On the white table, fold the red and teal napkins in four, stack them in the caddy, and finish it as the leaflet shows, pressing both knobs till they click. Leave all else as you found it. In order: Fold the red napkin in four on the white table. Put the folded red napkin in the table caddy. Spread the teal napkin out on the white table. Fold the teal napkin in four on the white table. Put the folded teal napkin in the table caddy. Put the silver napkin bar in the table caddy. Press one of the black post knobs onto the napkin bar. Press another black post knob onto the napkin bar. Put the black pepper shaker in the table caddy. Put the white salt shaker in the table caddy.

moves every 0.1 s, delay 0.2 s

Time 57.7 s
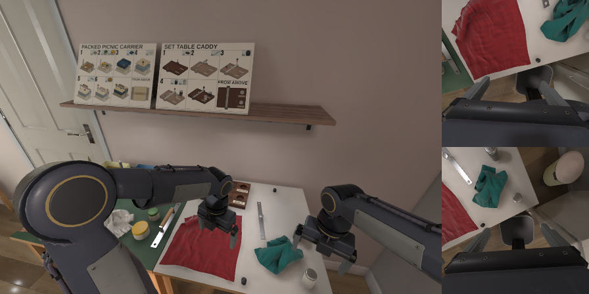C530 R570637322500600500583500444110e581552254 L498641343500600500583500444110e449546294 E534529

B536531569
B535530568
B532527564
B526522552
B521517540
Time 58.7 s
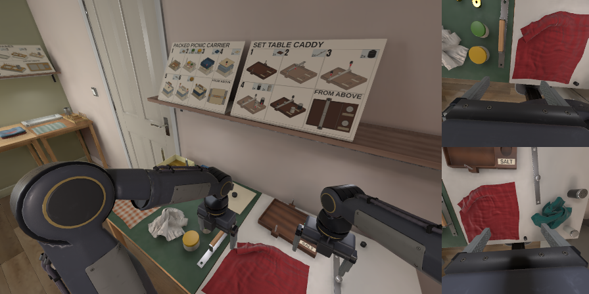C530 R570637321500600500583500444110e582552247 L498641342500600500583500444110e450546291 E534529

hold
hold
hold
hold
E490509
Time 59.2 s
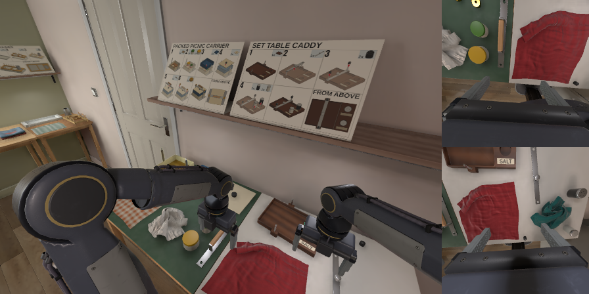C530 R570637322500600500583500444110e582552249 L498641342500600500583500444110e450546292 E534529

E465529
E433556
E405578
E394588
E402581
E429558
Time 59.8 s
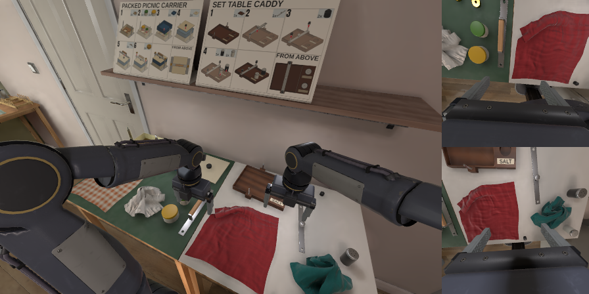C546 R534630341500600500597500475110e569545276 L459634337500600500597500475110e431539273 E514545

hold
hold
hold
hold
hold
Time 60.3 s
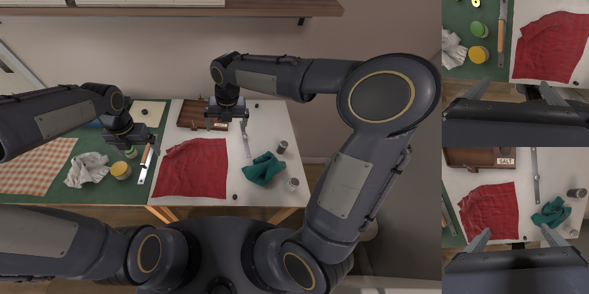C558 R506626348500600500600500499110e556541294 L434630326500600500600500499110e422535258 E500557

hold
R501500499500500500460 L501500499500500500460
R501502497500498500460 L501502498500502500460
R500504494500495500460 L501504497500505500460
R500508490500491500500 L500508495500510500500
R500512486500488500460 L500512493500514500460
R500515483500485500460 L501515491500517500460
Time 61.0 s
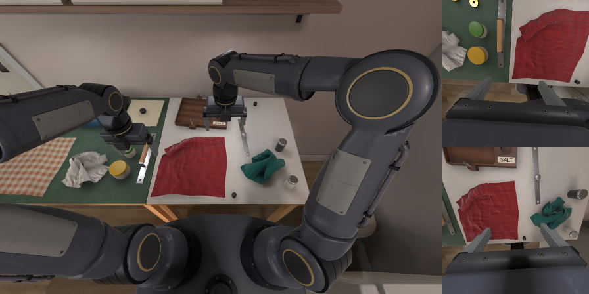C558 R505627347500600500600500504093e556541294 L434631325500600500600500493087e422535258 E500557

R499516481500483500461 L502516490501518500466
R499517481500482500500 L502516491501519500500
R500517482500482500500 L501517491500519500500
R500517482500482501500 L501516491500519500500
R499516483500482501500 L501515491500519500500
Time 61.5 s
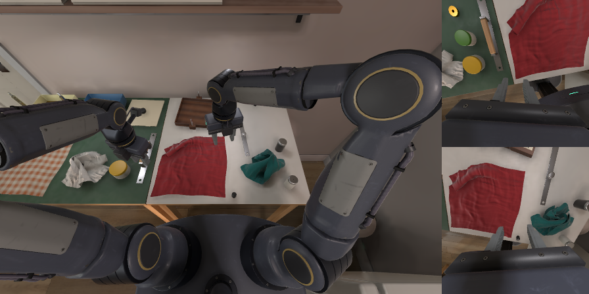C558 R505636338500600500594500534036e557541293 L434640321500600500592500461032e422535259 E500557

R499516482500482500500 L501516491500519500500
R499516482500483500500 L501516492500519500500
R500516482500482500500 L501516491500519500500
R500516483500482500500 L501515491500519500500
R499516482500482500500 L501515491501519500500
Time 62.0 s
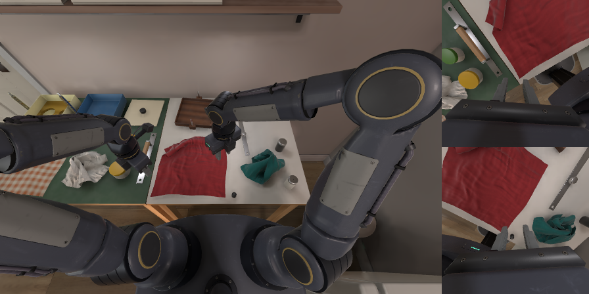C558 R504646328500600500575500566033e558541294 L435650316500600500570499429032e421535263 E500557

R499516483500483500500 L501516491501518500500
R500516482500482500500 L501516491500519500500
R500516482500482500500 L501516491500519501500
R500516482500482500500 L501516491500519501500
R499517482500482501500 L501516491500519500500
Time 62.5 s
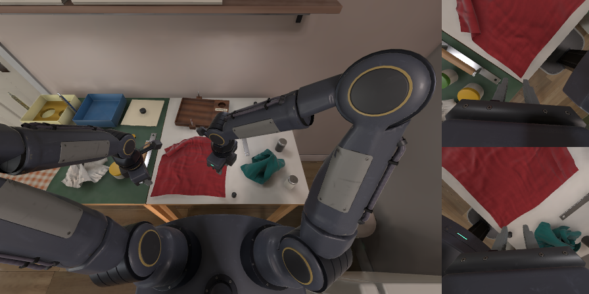C558 R503654320500600500552500585033e556543297 L435658312500600500544500410032e420537269 E500557

R499517482500483501500 L501516491500517500500
R499516482500483500500 L501514492500515500500
R500516483500484500500 L501510494500511500500
R500514484500486500500 L501506496500507500500
R500510488500490500500
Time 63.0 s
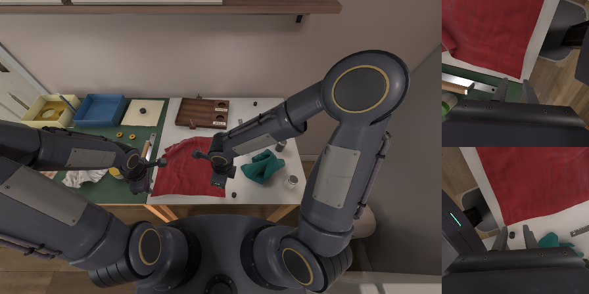C558 R503664310500600500521500598033e552546301 L435667308500600500513500401032e419539276 E500557

R500506493500494500500
hold
hold
hold
hold
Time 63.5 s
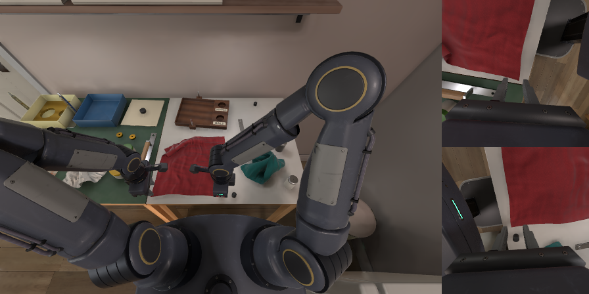C558 R502668306500600500508500600033e549547303 L435668308500600500509500400032e419539276 E500557

hold
R501499498 L501499498
hold
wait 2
R501505499 L500505500
R501512499 L499511499
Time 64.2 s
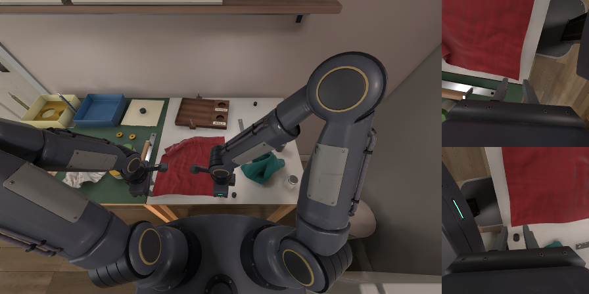C558 R502668306500600500508500600033e549546302 L435668307500600500509500400032e419539276 E500557

R502518498500501500500 L499517499
R502520498 L499520499501501500500
R501516499 L499517499
R501511500 L500511499500500500500
R501508499 L500507499
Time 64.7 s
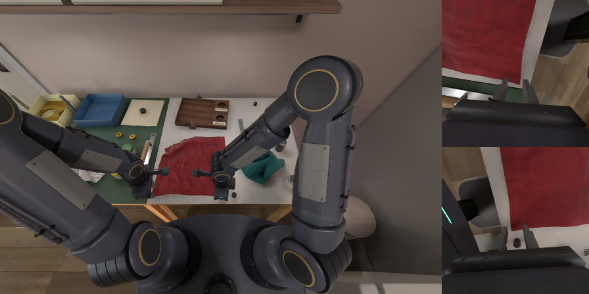C558 R503676305500600499509501600033e542550306 L435677307500600500508500400032e420543287 E500557

R500507499 L500506499
L501504499
hold
R501499499
L500499499
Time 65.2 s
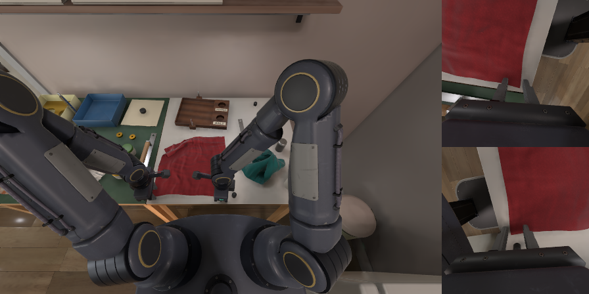C558 R503679305500600500509500600033e540552307 L435680307500600500508500400032e421545292 E500557

hold
R501501499 L500501499
R501503499 L501503499
Re499503503
R500501500
hold
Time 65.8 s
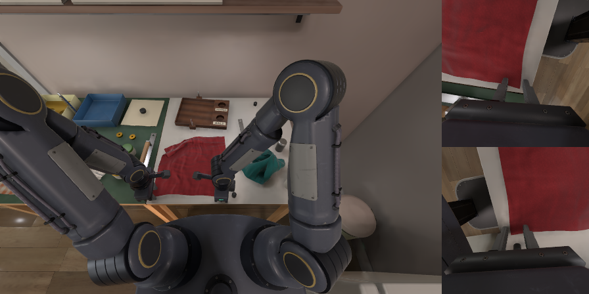C558 R503680305500600500509500600033e539552308 L434680307500600500508500400032e422546293 E500557

R500500499
hold
R500501499 L500501500
R501502499 L500502500
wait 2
R500502499500500500468 L500502499500500500469
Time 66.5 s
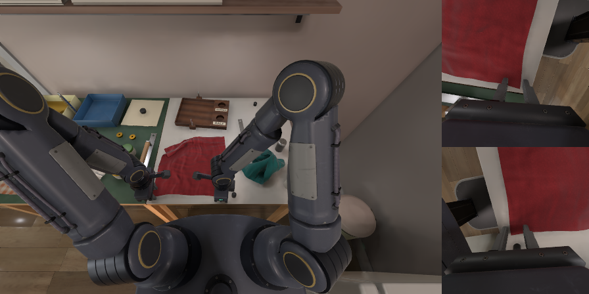C558 R503681306500600500509500600033e539552308 L434681307500600500508500400031e422546294 E500557

hold
hold
hold
hold
hold
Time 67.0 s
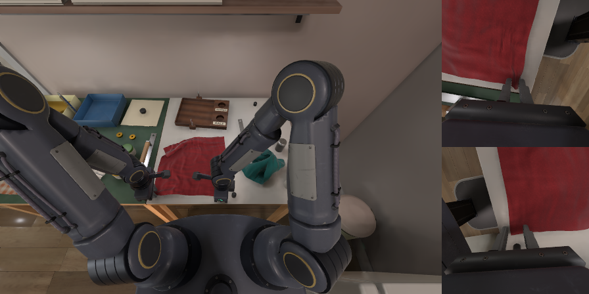C558 R503681306500600501509499600020e538552308 L434680308500600501508501400003e422546293 E500557

hold
hold
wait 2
R502497499 L501497499
R502490500 L501490501
R501477503 L501477503500501500500
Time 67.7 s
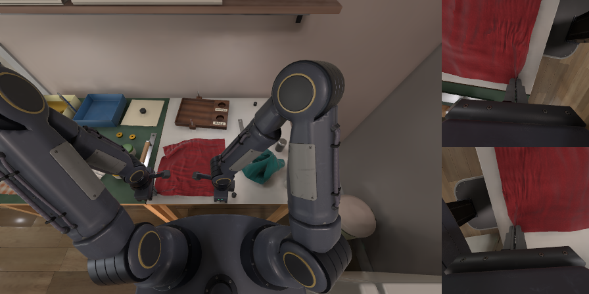C558 R503680306500600500509500600002e539552308 L434680307500600500508500400002e422545293 E500557

R501465505500499500500 L501465504
R502458506500498500500 L502457505500502500500
R502453508 L502452507
R502450508500499500500 L503450507500502500500
R501450507500498500500 L502450506500502500500
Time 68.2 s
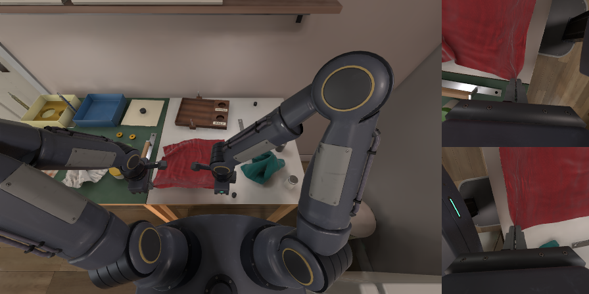C558 R503661309500600500507500600002e555545300 L435661310500600500506500400002e419538270 E500557

R501450507 L502450506499502500500
R501450508500499500500 L502450507499502500500
R502451508500498500500 L502451507
R502450508 L501450507500501500500
R501451507500499500500 L501451507500502500500
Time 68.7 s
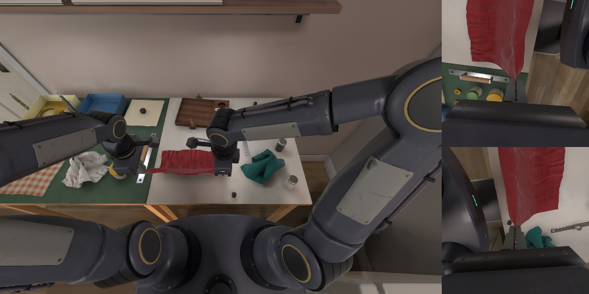C558 R504634313500600500504500600002e567538286 L436634314500600500503500400002e422534249 E500557

R501452507500498499500 L501452507500502500500
R501457507 L501456506
R501461506500499500500 L501461505500501500500
R501472504 L501472504
R501483502 L501483502
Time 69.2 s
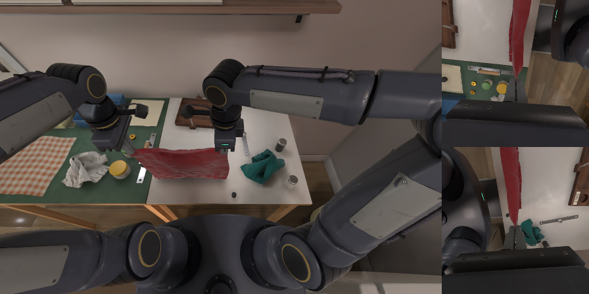C558 R504608318500600500501500600002e571536278 L437608318501600500500500400002e423535242 E500557

R500493500 L500493500
R500498499 L500498499
hold
hold
hold
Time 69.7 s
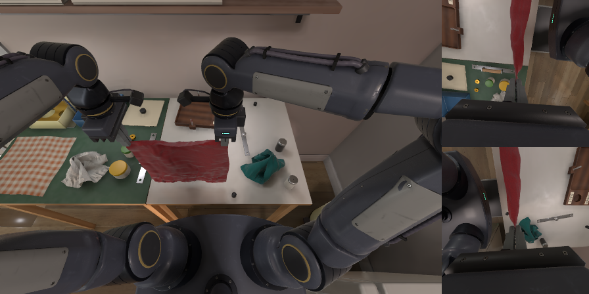C558 R504605318500600500501500600002e571536278 L437605319500600500500500400002e423535242 E500557

hold
R500502504 L500503504
R500506511500499500500 L500507511500501501500
R501514521 L500514522
R501520531 L500520532
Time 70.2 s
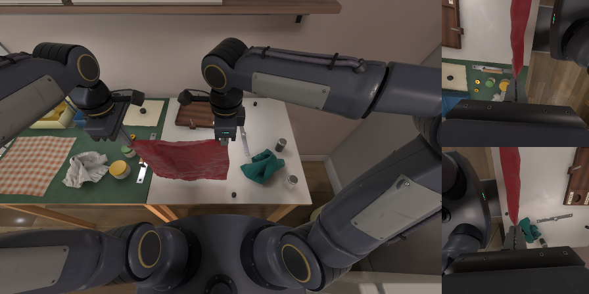C558 R504607322500600500501500600002e570536280 L436608322500600500499500400002e423534246 E500557

R500525537 L500526538
R500529540e492516534 L500529541
R500532542 L500531541
R500532542 L500532541
R500532540 L500532540
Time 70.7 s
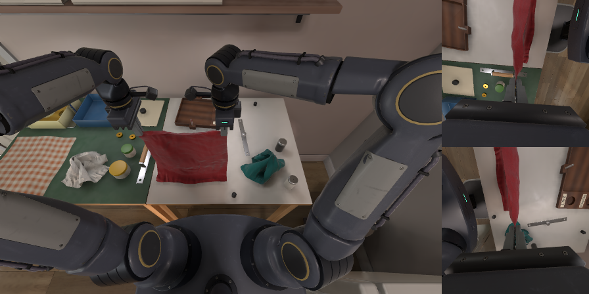C558 R505621340500600499501501600002e566543296 L436621341500600499499499400002e421537269 E500557

R501532539 L500532540
R501533540 L501532540
R500533540 L501533540
R500530537 L501530537
R501526532 L500526532
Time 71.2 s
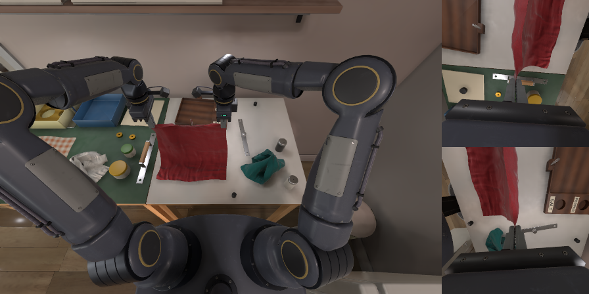C558 R505641365500600499501501600002e559556312 L437641365500600499499499400002e421547294 E500557

R501518522 L500518522
R500510512 L500510512
R501504505 L501504505
hold
hold
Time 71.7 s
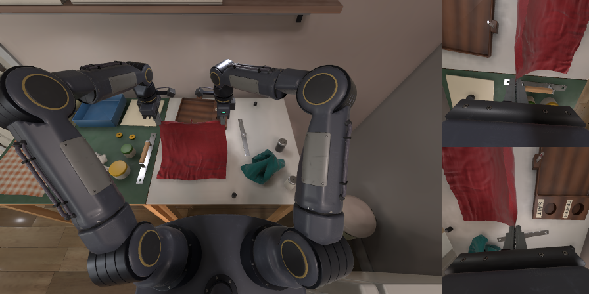C558 R505648374500600500501500600002e556564319 L437649374500600500499500400002e422555305 E500557

hold
R500499499
hold
R500501494 L500501494
R500504487 L500504487
R499510475 L500509475
R499515462 L500515463
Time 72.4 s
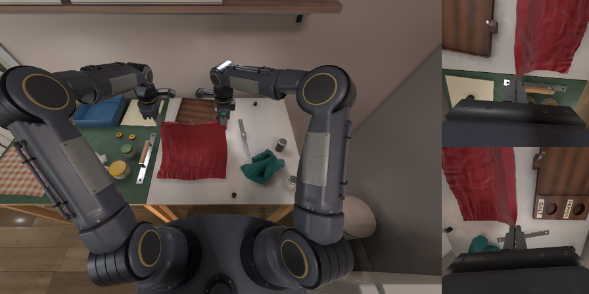C558 R505649371500600500501500600002e556563318 L437649372500600500499500400002e422554304 E500557

R499519454 L500519454
R498522451 L501522450
R499525451e501494494 L501525450
R500527451e499496496 L500527451
R501525457 L501525457
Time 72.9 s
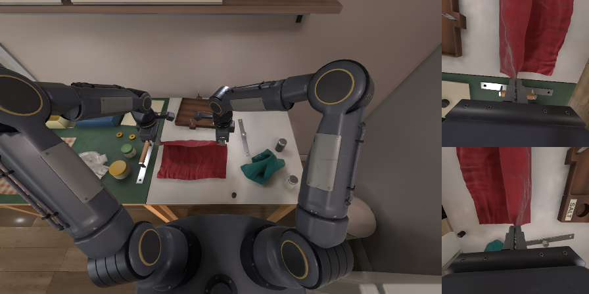C558 R504660348500600500501500600002e558557313 L436661349500600500499500400002e419548294 E500557

R501522465 L501522465
R500521473 L501521473
R500521477 L500521477
R501518482 L500517482
R501514486500500500522 L501513487500500500522
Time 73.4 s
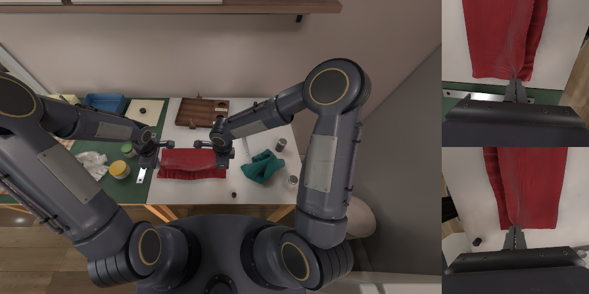C558 R503674330500600500501500600002e554557313 L436674330500600500499500400002e419548294 E500557

R501508492 L501507493
hold
L500500499
hold
hold
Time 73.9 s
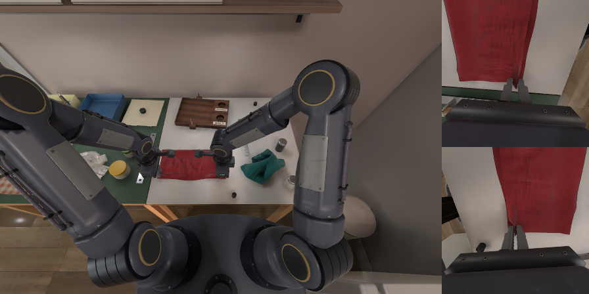C558 R503677327500600500501500600021e551557314 L436677328500600500499500400024e420549296 E500557

hold
L501499499
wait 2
R501493498 L500493499
R502487497 L499487498
R503484497500502500500 L501483497500498500500
R504485498500505500508 L503482498500494500534
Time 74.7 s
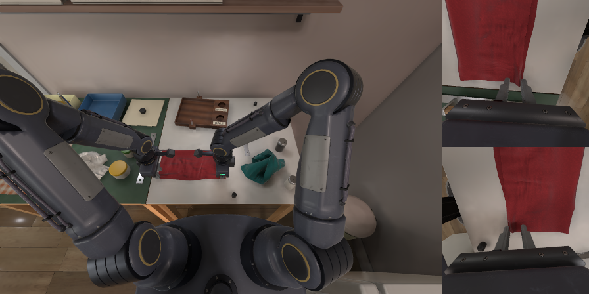C558 R504674327500600500501500600024e552556313 L436674327500600500499500400024e419547294 E500557

R505488499500510500500 L507485501500490500500
R505490500500515500500 L511490504500486500500
R506492501500517500500 L513494505500484500500
R506494501500518500500 L514495506500483500500
R506495502500519500500 L515496506500481500500
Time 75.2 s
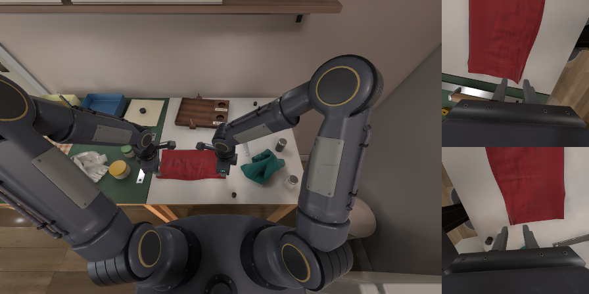C558 R506668327500600500524500597032e555551308 L441668329500600500522500402055e422544290 E500557

R506495502500520500500 L515497506500481501500
R507496501500520500500 L514498505500481500500
R506497501500518500500 L514498506500482500500
R505497501500515500500 L514498506500482500500
R504498501500513500500 L514498506500482500500
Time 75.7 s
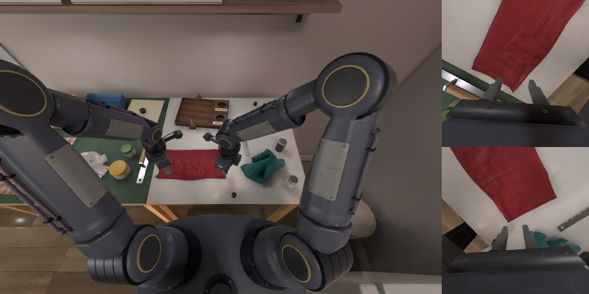C558 R509666328500600500554500584032e555548305 L448667332500600500552500414058e428543293 E500557

R504498500500513500500 L513497505501482500500
R504498501500514500500 L514497505501481500500
R505498501500516500500 L514498505500481500500
R506498501500518500500 L513498506500482500500
R506498502501519500500 L514497506500482500500
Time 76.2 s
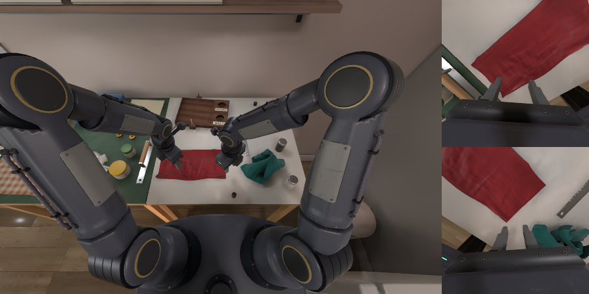C558 R511665329500600500575500566032e555547303 L455666336499600500578500438058e434543296 E500557

R506498502501519500500 L514497505500482500500
R506498501500519500500 L514498505500482500500
R506498501500519500500 L514498506500482500500
R506499502500519500500 L514498506500482500500
R506499501500519500500 L515497506501482500500
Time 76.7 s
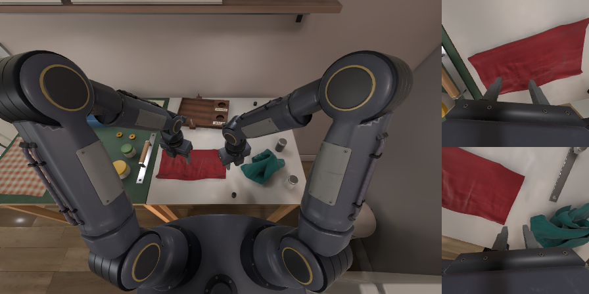C558 R514665330500600500594500535032e554545300 L462665339499600499595500468058e441543298 E500557

R506499502500519500500 L514498505500483500500
R505500501500519500500 L512498505500485500500
R506501502500519500500 L509498504500489500500
R506501501500519500500 L506498502500493500500
R506500501500519500500
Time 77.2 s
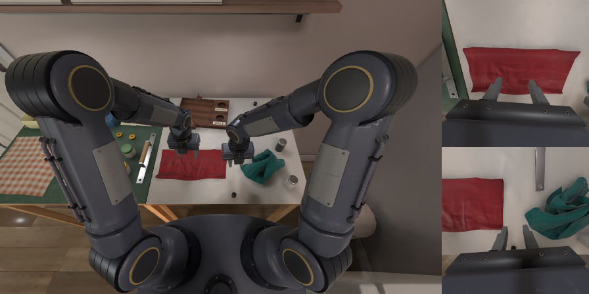C558 R517665331500600500600500500032e552544299 L469664342499600499600501496058e448544299 E500557

R505500501500519500500e500500500
R505501502500519500500
R506502502500519500500
R506502501500519500500
R506501501500519500500
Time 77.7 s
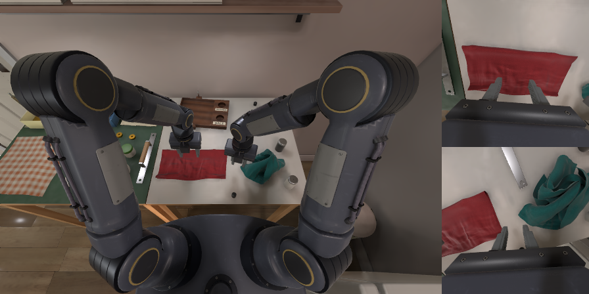C558 R521666333500600500593500464032e552544298 L470664342500600499600500499058e448544299 E500557

R506501501500519500500
R505502502501518500500
R505502501501519500500
R506502501500519500500
R506502502500519500500
